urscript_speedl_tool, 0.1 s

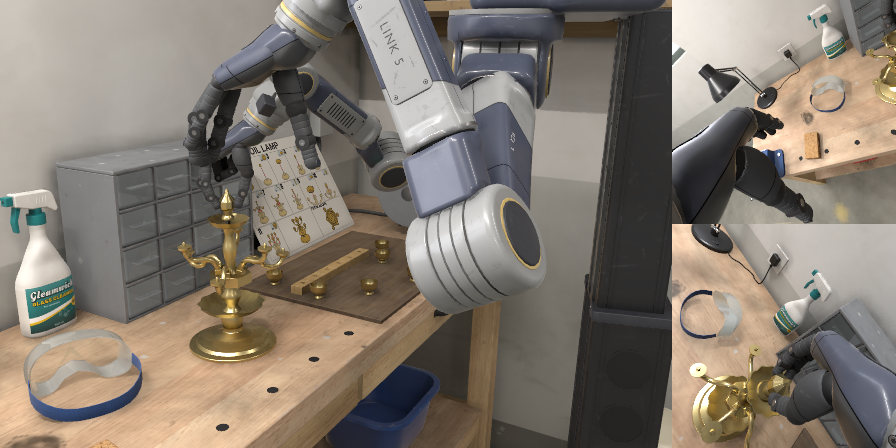R -185 268 1081, -1 100 -1, -100 -1 7, 20, tips 15 28 124, 25 62 126, 6 63 125, -10 43 56, -22 42 51. L -82 123 694, 0 100 0, 96 0 -28, 96, tips 15 12 123, 21 -106 124, 4 -106 125, -13 -107 122, -28 -104 102. Base. Camera 536, 0 28 96, 100 0 0

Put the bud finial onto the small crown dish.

speedl(in_tool([-0.001, -0.003, 0.022, 0.00, 0.00, 0.00]), a=5) # right
rq_move(242) # right
set_thumb([0.000, 0.000, 0.000]) # right
set_index([0.000, 0.000, 0.000]) # right
set_middle([0.000, 0.000, 0.000]) # right
set_ring([0.000, 0.000, 0.000]) # right
set_little([0.000, 0.000, 0.000]) # right
speedl(in_tool([0.000, 0.000, 0.000, 0.00, 0.00, 0.00]), a=5) # left
rq_move(0) # left
set_thumb([0.000, 0.000, 0.000]) # left
set_index([0.000, 0.000, 0.000]) # left
set_middle([0.000, 0.000, 0.000]) # left
set_ring([0.000, 0.000, 0.000]) # left
set_little([0.000, 0.000, 0.000]) # left
set_base([0.000, 0.000, 0.00])
